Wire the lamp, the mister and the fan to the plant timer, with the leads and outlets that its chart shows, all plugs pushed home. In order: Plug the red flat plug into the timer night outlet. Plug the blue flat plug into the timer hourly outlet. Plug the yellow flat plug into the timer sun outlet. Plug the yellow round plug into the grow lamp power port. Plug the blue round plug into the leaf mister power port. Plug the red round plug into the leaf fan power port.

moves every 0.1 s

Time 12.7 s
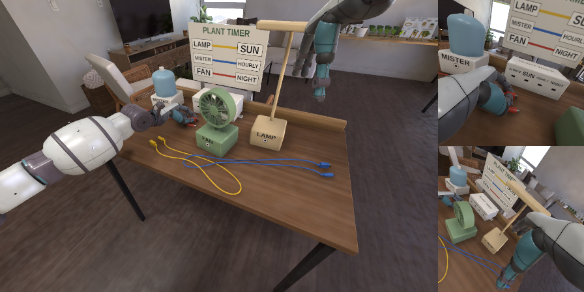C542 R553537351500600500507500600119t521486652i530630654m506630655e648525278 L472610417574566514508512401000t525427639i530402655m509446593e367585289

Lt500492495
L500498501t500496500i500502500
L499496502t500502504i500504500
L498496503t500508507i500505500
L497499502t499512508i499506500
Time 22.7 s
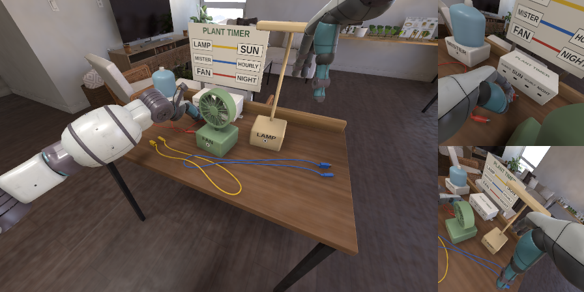C542 R553537351500600500507500600119t521486652i530630654m506630655e648526278 L486603411572568516531489406000t528423639i531403658m509446593e375586296

L499504499514510507500
L499505499513510507500
L499504499513510507500
L500506499513510506500
L500507499512508505500
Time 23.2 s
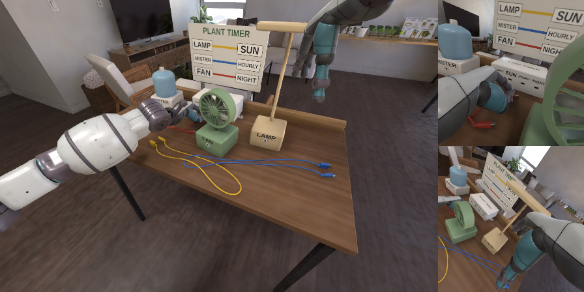C542 R553537351500600500507500600119t521486652i530630654m506630655e648526278 L486606410566572520513515402000t528423639i531403658m509446593e372586293

L500509500507505503500
L500509500
L500507500
L500505500
hold
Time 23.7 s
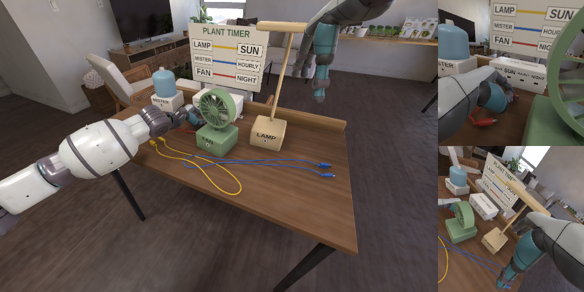C542 R553537351500600500507500600119t521486652i530630654m506630655e648526278 L486609410566572521510520402000t528423639i532403658m509446593e371588292

hold
hold
Lt496515509i500498500
Lt493528514i500496500
Lt492532514i500495500
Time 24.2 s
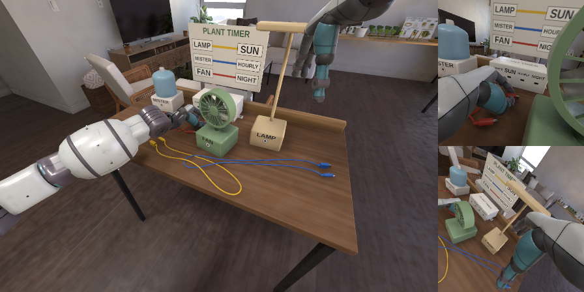C542 R553537351500600500507500600119t521486652i530630654m506630655e648526278 L486609410566572521510520402000t525438648i532401658m509446593e371588291

L500501500t494523508i500497500
Lt496511503i500501500
Lt498500498
Lt498496497i500502500
Lt498491495
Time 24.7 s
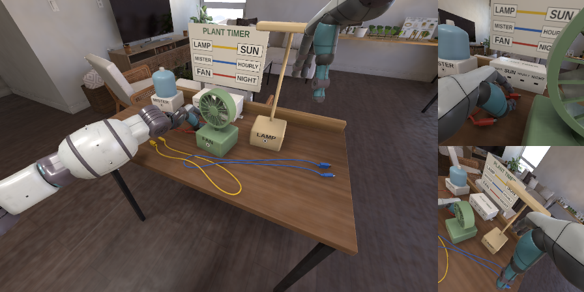C542 R553537351500600500507500600119t521486652i530630654m506630655e648526278 L486609410566572521510519402000t525442648i532401658m509446593e371588292

Lt499485492i500501500
Lt501482491i500501500
Lt502491496i500500499
Lt500506505i499497499
Lt499511507i499497498
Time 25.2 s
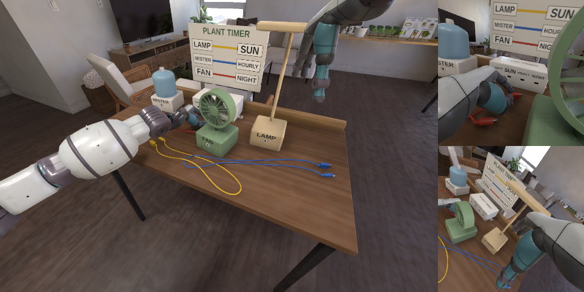C542 R553537351500600500507500600119t521486652i530630654m506630655e648526278 L486610410566572521510519402000t525431644i531400657m509446593e371588291

Lt499510506
Lt499506503
L500501501499498499500t498508503i499499499
L500501501498497497500t497510504
L500502501498496495500t497512505
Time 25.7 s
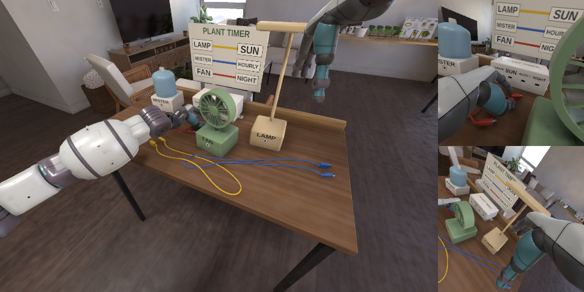C542 R553537351500600500507500600119t521486652i530630654m506630655e648526278 L486609411567571522513518402000t524440649i530398655m509446593e372588291

L500503502497495494500t496512505e502507498
L501503502497495494500
L502504501497495495500t496507502
L502505501t497502500
L503504501t498497497
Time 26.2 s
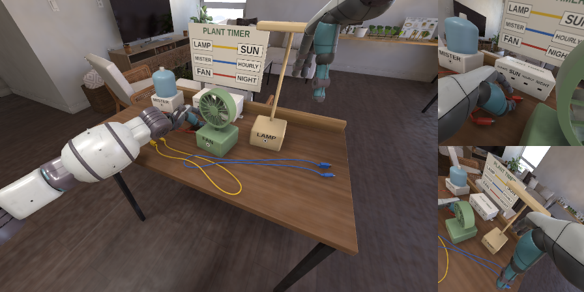C542 R553537351500600500507500600119t521486652i530630654m506630655e648526279 L486608412571566525522513403002t523444650i530398655m509446593e373591290

Lt498495497
Lt498492496
Lt499490495
Lt499491495
Lt500495498
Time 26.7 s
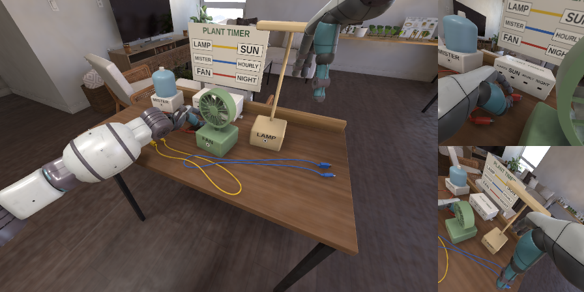C542 R553537351500600500507500600119t521486652i530630654m506630655e648525278 L486609412571566524522512403000t522432644i530398655m509446593e373592290

L500500500t501505503
Lt501507505
Lt501507504
Lt500508504
Lt499510504
